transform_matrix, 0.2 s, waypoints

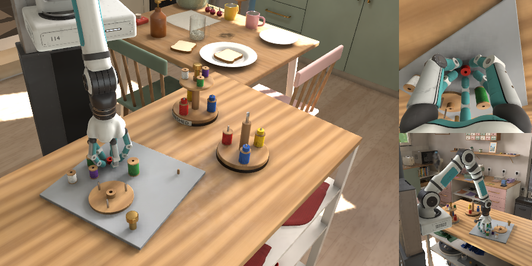R 511 -13 26, 0 0 -100, 79 61 0, 34, tips 0 -25 146, 24 -7 147, 14 20 147, -15 20 147, -24 -8 146. Base. Camera 1370 -234 754, -69 41 -59, 48 88 5
matrix: -0.612 0.791 0.002 0.511 0.791 0.612 0.003 -0.013 0.002 0.004 -1.000 0.026; gripper: 0.034; thumb: 0.000 -0.025 0.146; index: 0.024 -0.007 0.147; middle: 0.014 0.020 0.147; ring: -0.015 0.020 0.147; little: -0.024 -0.008 0.146
base: 0.000 0.000 0.000

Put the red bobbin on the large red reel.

matrix: -0.621 0.784 0.002 0.510 0.784 0.621 -0.002 -0.013 -0.003 0.001 -1.000 0.027; gripper: 0.032; thumb: 0.000 -0.023 0.146; index: 0.022 -0.007 0.147; middle: 0.013 0.018 0.147; ring: -0.014 0.019 0.147; little: -0.023 -0.008 0.146
base: -0.001 -0.001 0.000
